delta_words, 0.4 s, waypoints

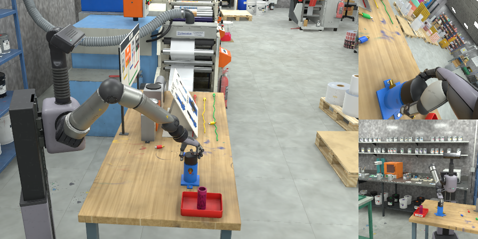R 64 826 1486, -1 100 -1, 93 1 36, 64, tips 12 1 104, 20 78 105, 5 78 105, -8 34 55. Base. Camera 945, 1 40 92, 100 -2 0

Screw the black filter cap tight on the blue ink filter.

R right 3 up 1 near 4 tipaway 1 ccw 50 close 1t500500500i500501500m500500500r500500500 B500500500
